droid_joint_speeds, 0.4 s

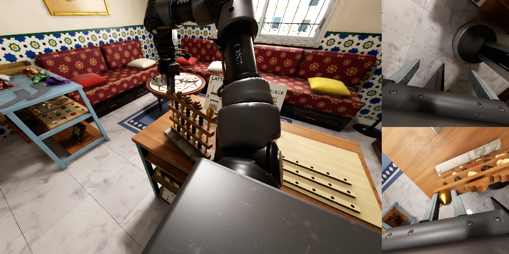R joints -25 136 13 84 -73 43 46, 464 -571 1063, 0 0 -100, -87 49 0, 26. L joints 139 8 -122 129 -42 25 130, 376 86 974, 0 0 -100, -98 -22 0, 110. Torso joints 634. Base. Head -62 40. Camera 90 -76 1339, 36 -67 -64, -88 -47 0

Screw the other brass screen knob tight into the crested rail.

[0.00, 0.00, 0.00, -0.01, 0.00, 0.00, 1.97, 0.84, 0.00, 0.00, 0.00, 0.00, 0.00, 0.00, 0.00, 0.00, 0.000, 0.000, 0.000, 0.000, 0.00, 0.00]
